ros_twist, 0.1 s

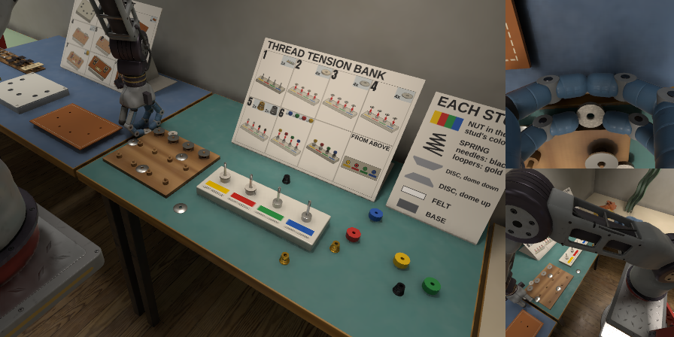R 701 296 3, -1 0 -100, 100 -6 -1, 0, tips 18 -8 130, 18 5 131, -18 19 130, -18 -18 130. Base. Camera 120 -429 575, 68 40 -62, 55 -84 6

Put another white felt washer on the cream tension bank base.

twist: {linear: {x: -0.002, y: -0.015, z: 0.118}, angular: {x: 0.00, y: 0.00, z: 0.00}}
gripper: {position: 0.000}
thumb: {thumb_x: 0.000, thumb_y: 0.000, thumb_z: 0.000}
index: {index_x: 0.000, index_y: 0.000, index_z: 0.000}
middle: {middle_x: 0.000, middle_y: 0.000, middle_z: 0.000}
ring: {ring_x: 0.000, ring_y: 0.000, ring_z: 0.000}
cmd_vel: {linear: {x: 0.000, y: 0.000}, angular: {z: 0.00}}
